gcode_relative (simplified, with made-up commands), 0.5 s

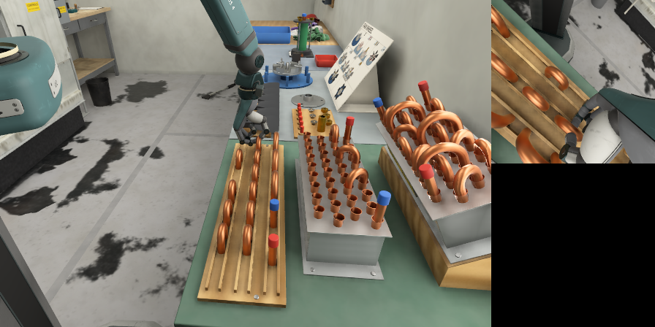R 610 129 26, 50 -33 -80, -67 43 -60, 1, tips 18 34 106, 19 57 108, 7 44 67. Base. Camera 194 -584 468, 39 75 -53, 89 -46 -1

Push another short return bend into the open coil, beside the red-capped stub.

G91 G1 X23.9 Y-48.2 Z92.8 A0.0 B0.0 C0.0 S0.4
M100 (middle) 0.0 0.5 -2.5
